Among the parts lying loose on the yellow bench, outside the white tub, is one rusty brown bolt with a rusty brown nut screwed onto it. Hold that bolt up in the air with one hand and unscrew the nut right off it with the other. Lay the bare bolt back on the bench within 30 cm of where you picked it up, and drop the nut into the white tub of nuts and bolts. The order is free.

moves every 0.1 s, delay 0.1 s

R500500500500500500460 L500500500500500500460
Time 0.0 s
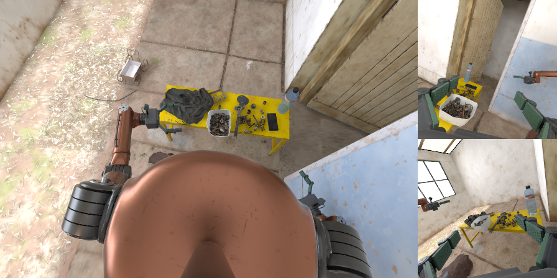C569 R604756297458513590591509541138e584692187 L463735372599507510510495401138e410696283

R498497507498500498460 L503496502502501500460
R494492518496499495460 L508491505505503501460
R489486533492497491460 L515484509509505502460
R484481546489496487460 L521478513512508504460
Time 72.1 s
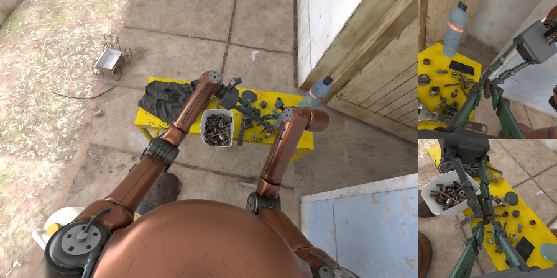C568 R565704353468585542547476585020e552694259 L555702359583543465488452413021e460672301

L500500500481489509500
hold
hold
hold
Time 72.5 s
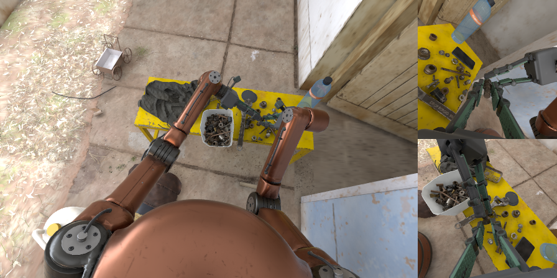C568 R565704353468585542547476585020e552694259 L555702359583543466500437422021e460672301

hold
L500499500500500500510
hold
hold
hold
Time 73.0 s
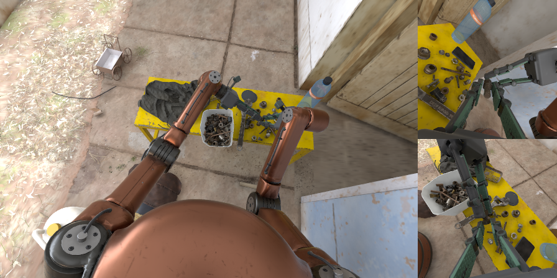C568 R565704353468585542547476585020e552694259 L555702359583543465500437422031e460672301

hold
hold
L500500499511505496500
L500500499530515487500
L499500499550525479500
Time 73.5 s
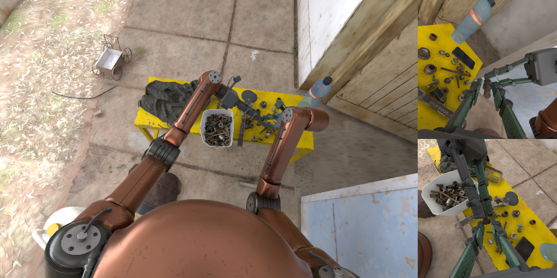C568 R565704353468585542547476585020e552694259 L555702359583543466498441420031e460672301

L499500500562532474500
L500499500567535472500
L500499500568536471500
L501499500568536471500
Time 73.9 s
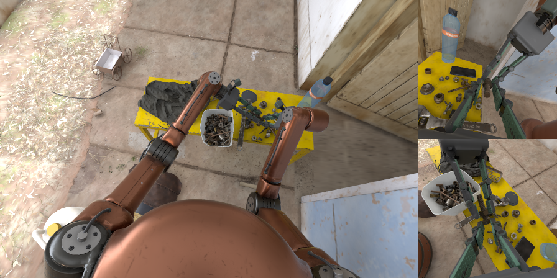C568 R565704353468585542547476585020e552694259 L554702359583544466461503408031e458672301

L500499500568536471500
L500499500569536471500
L499499500569536471500
L500500499569536471500
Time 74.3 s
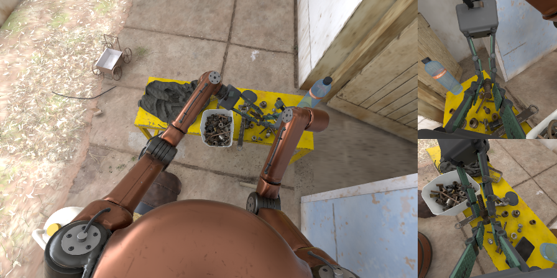C568 R565704353468585542547476585020e552694259 L555702359583543466445570455031e457672302

L500499500569536471500
L500499499569536471500
L500499500569536471500
L500500499568536471500
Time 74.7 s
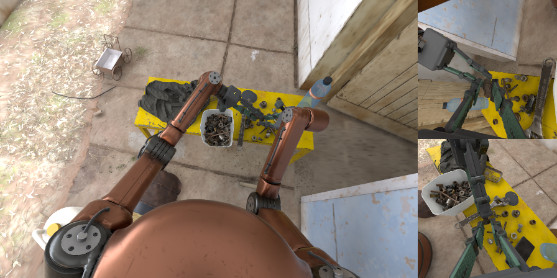C568 R565704353468585542547476585020e552694259 L555702359583543466468588535031e456671303

L500500500568536471500
L499500500568536471500
L499500500569536471500
L499500500569536471500
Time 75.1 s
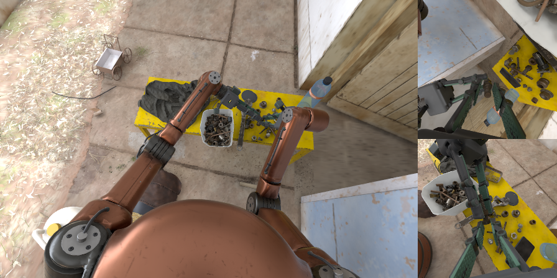C568 R565704353468585542547476585020e552694259 L555702359583543465514543589031e455671304

L500499499569536470500
L500499500569536470500
L500499500569536471500
L500499500569535471500
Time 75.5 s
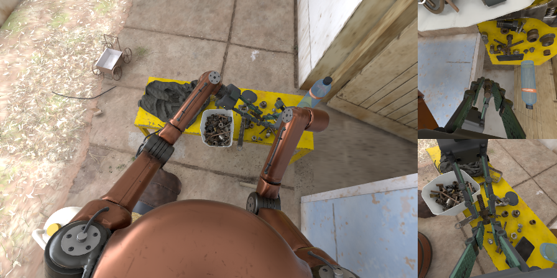C568 R565704353468585542547476585020e552694259 L554702359583543465550467580031e454670304

L500499500569535471500
L500500499558530475500
L500500499539520484500
hold
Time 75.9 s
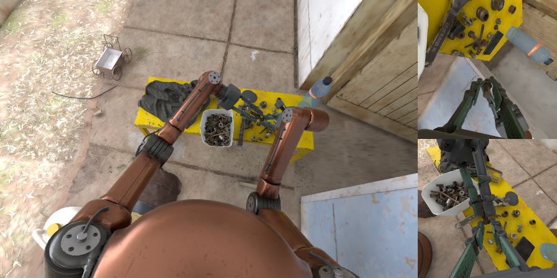C568 R565704353468585542547476585020e552694259 L554702359583543466551416518031e454670304

L500499500507504497500
hold
hold
hold
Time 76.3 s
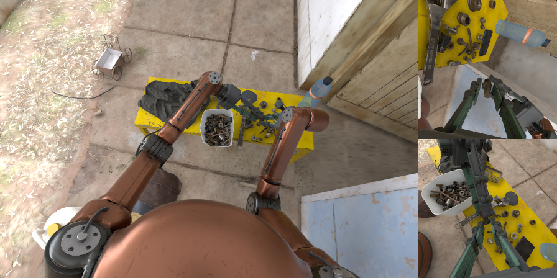C568 R565704353468585542547476585020e552694259 L554702359583543466548412506031e454670304

hold
hold
L500500499500500500486
hold
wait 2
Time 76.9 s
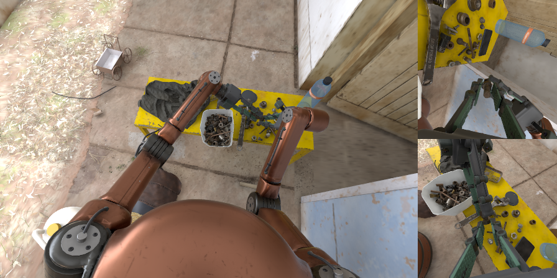C568 R565704353468585542547476585020e552694259 L554702359583543465548412506022e454670304

hold
hold
L500499500497498502500
L500499500480489509500
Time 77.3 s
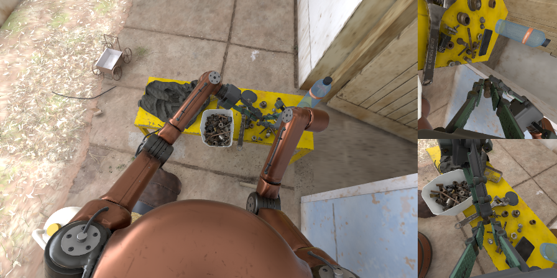C568 R565704353468585542547476585020e552694259 L555702359583543465548413506021e454670304

L500499500460479517500
L500499500443470524500
L500500500436466527500e499500500
L500499500433465528500
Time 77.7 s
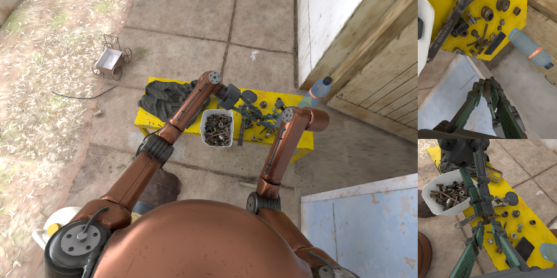C568 R565704353468585542547476585020e552694259 L554702359583543465555439556021e454670304

L500499500432464529500
L499499500431464529500
L500499500431464529500
L500500500431464529500
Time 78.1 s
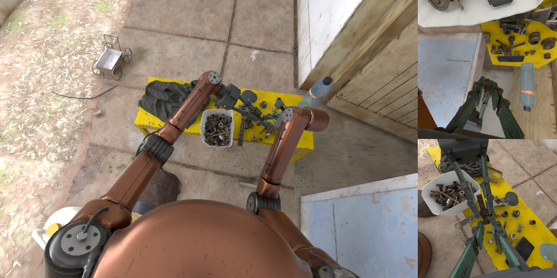C568 R565704353468585542547476585020e552694259 L554702359583543465533511594021e454670304

L500500500431464529500
L500500500432464529500
L500499500432464529500
L500499500432464529500
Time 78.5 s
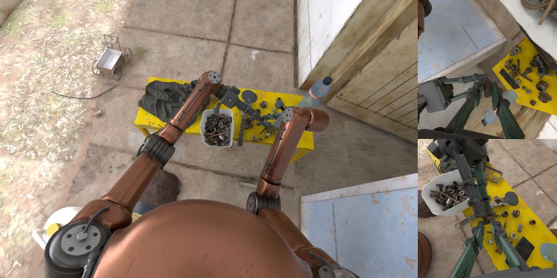C568 R565704353468585542547476585020e552694259 L554702359583543465488575565021e455671303

L500499500431464529500
L500499500431464529500
L500500500431464529500
L500500500432464529500
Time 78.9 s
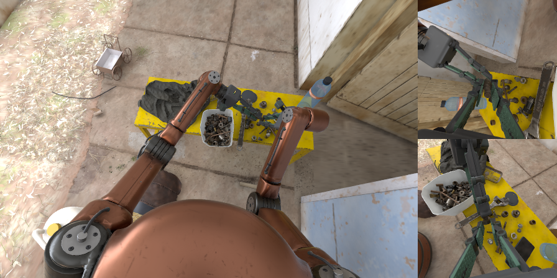C568 R565704353468585542547476585020e552694259 L554702359583543465451587489021e456671303

L500500500432464530500
L500499500432464530500
L500499500431464530500e501502497
L500499500431463529500
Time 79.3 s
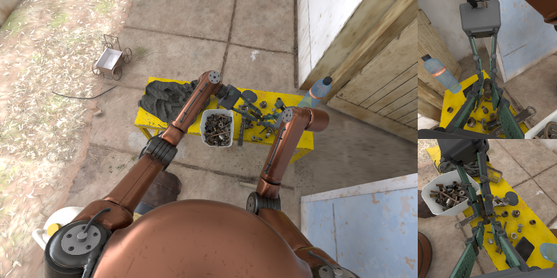C568 R565704353468585542547476585020e552694259 L554702359583543465449536422021e458672302

L500500500431463529500
L500500500432463529500
L500499500435466528500
L500499500452474521500
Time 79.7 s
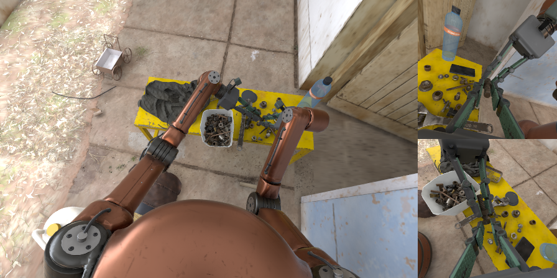C568 R565704353468585542547476585020e552694259 L554702359583543466484460410021e459672301

L500500500471485512500
L500500500488493505500
hold
hold
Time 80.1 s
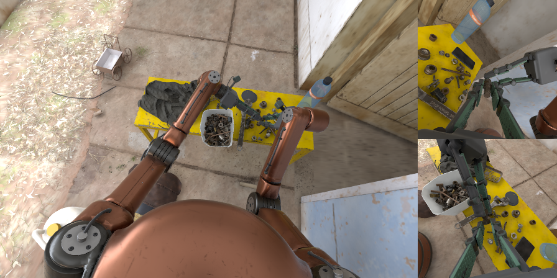C568 R565704353468585542547476585020e552694259 L554702359583543465500438422021e460672301

hold
L500499500500500500510
hold
hold
hold
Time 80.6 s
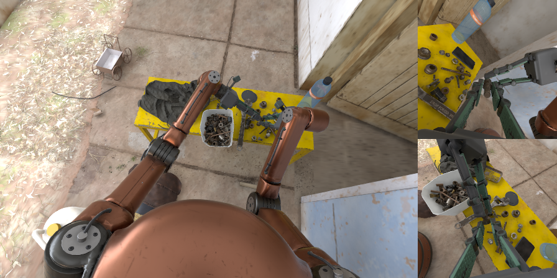C568 R565704353468585542547476585020e552694259 L554702359583543465500437422030e460672301

L500500499504501499500
L500500499520510492500
L500500499540520483500
L500499500556529476500
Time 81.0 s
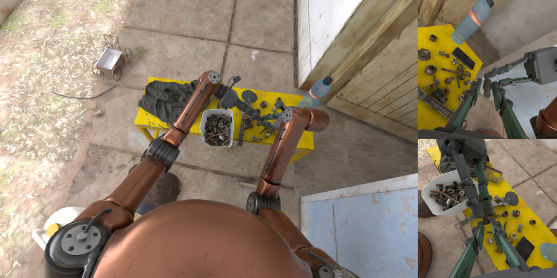C568 R565704353468585542547476585020e552694259 L554702359583544466495445417031e459673301

L500499500565534472500
L500499500568535471500
L500499500569536471500
L500499500569536471500
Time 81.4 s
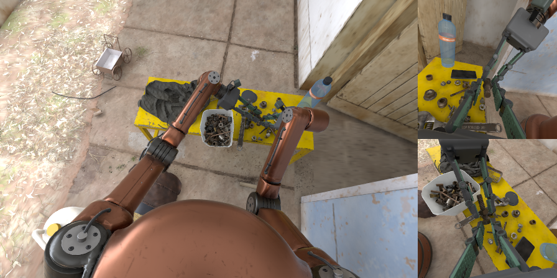C568 R565704353468585542547476585020e552694259 L554702359584543466457512410031e457672302

L499499500569536471500
L499500500569536471500
L499500499569536471500
L500499499568536471500
